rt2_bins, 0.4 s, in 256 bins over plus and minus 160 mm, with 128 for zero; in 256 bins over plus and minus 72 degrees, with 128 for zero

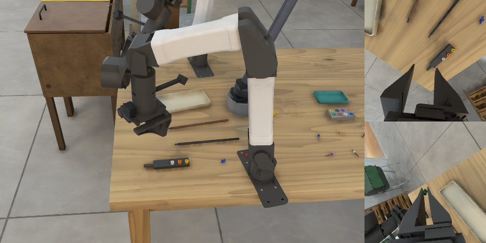R 382 -86 174, 54 34 -77, -41 -69 -59, 11. L 318 162 100, 0 -1 -100, -39 92 -1, 50. Camera 452 842 708, -21 -73 -64, -97 25 4

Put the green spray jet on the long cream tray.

0 81 153 71 103 164 126 228 136 145 130 128 128 135 86
